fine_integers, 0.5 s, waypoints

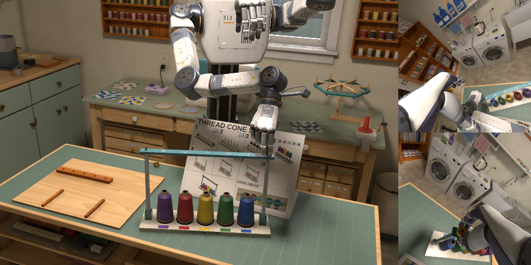R 666 -24 294, 0 1 -100, 88 -47 0, 18, tips 14 28 125, 24 62 126, 7 60 126, -10 43 56, -22 42 51. L 557 -96 635, 0 0 -100, -100 0 0, 96, tips 15 12 123, 21 -106 124, 4 -106 125, -13 -107 122, -28 -104 102. Base. Camera 1734 -419 840, -90 15 -40, 16 99 2
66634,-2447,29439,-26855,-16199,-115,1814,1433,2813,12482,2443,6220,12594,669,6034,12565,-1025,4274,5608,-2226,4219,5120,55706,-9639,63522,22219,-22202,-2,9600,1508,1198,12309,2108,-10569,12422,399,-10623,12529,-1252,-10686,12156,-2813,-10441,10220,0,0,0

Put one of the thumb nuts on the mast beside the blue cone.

66470,-2305,29272,-31033,-4922,5,310,1728,3461,12332,2291,5712,12442,662,5821,12478,-1058,4222,5585,-2189,4224,5119,55736,-9618,63511,22214,-22198,4,9600,1508,1198,12309,2108,-10569,12422,399,-10623,12529,-1252,-10686,12156,-2813,-10441,10220,0,4,2
